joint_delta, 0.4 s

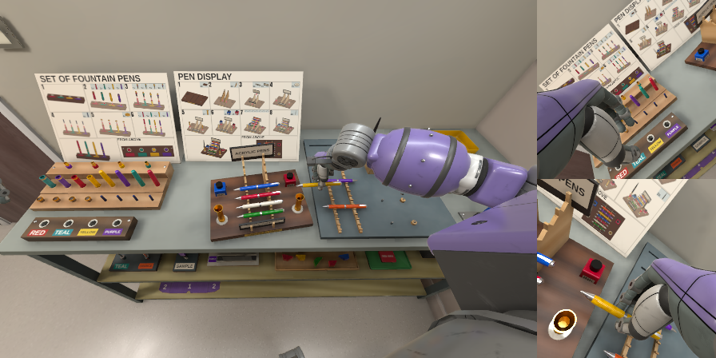R joints 37 64 -44 113 37 -70 63, 420 -312 93, -15 5 -99, 94 -31 -15, 7, tips 15 34 124, 24 56 126, 7 57 125, -10 41 60. L joints 96 80 -84 98 98 -53 -15, 472 366 267, 0 0 -100, -86 50 0, 28, tips 15 -25 124, 24 -68 125, 6 -68 125, -10 -40 66. Torso joints 519. Base. Head -21 50. Camera 100 -28 590, 60 -23 -77, -36 -93 0

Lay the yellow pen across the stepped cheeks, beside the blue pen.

R650314442469468334492493t501507498i499496499m500496498r500501499 L501501501500501500500500t500500500i500500499m500500500r500500500 B500500500 E500500
